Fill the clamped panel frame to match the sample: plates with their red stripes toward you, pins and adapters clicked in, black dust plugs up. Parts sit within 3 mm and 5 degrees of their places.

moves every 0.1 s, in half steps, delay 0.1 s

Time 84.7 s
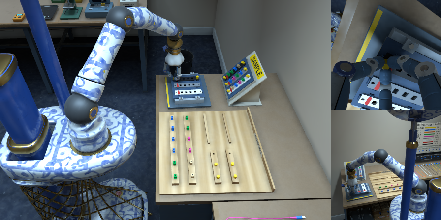C545 R508724533500600500600500499007t500489646i510506646m489506646e458620484

Rt500508496i490494494m512493493
Rt500506497i493496496m509495495
Rt500502499i497498499m503498499
R499498502t500499500i501500500m500501500
Rt500499500i501500500m499501500
R500494500t500498499i502501499m499501499
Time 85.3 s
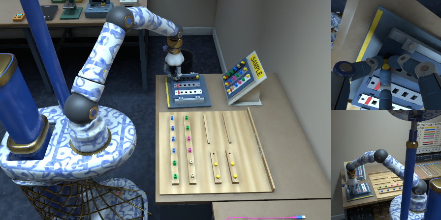C545 R508724533500600500600500499010t500488646i511506646m487507647e458620484

R500480500t500498500i502501500m499501499
R503468492t500494500i505503500m496502499
R510472467t500494501i506503501m495503500
R518484438t500495501i505503501
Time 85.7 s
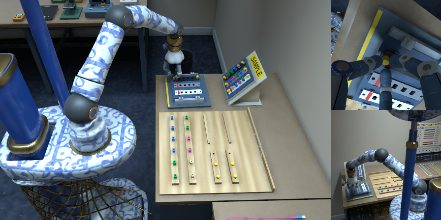C545 R508720532500600500600500500015t500485646i513507646m486508646e457618482

R524490415
R528494404t500498500
R529498400
R530500398
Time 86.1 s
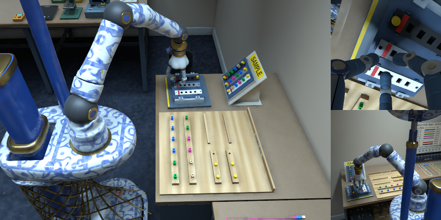C545 R514717513500600500600500499025t500479647i517510647m482510646e459609471

R528498397e509478463
R528498397
R529500400
R530500398
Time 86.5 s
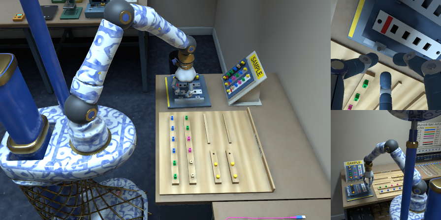C545 R519717493500600500600500500026t500479647i517510647m482510646e461606464

R528500397
R529498400
R529500400
R528500397
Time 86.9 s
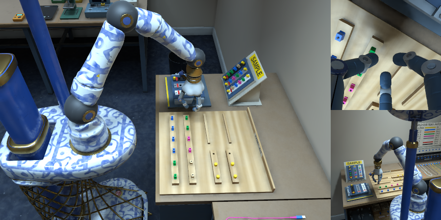C545 R527717468500600500600500500026t500479647i517510647m482510646e466603452

R528498397
R529498400
R529500400
R528500397
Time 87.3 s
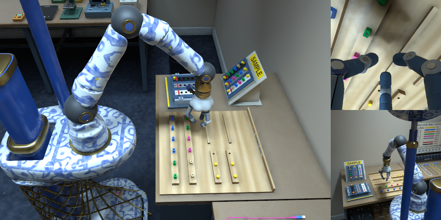C545 R533717445500600500600500500026t500479647i517510647m482510646e471603443

R527500399
R527502399
R528506404
R526510409e530520470
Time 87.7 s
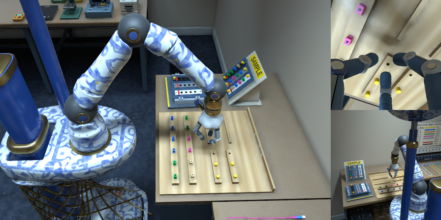C545 R539717426500600501600500499026t500479647i517510647m482510646e476605436

R521522425
R516532442
R510538465
R505540487
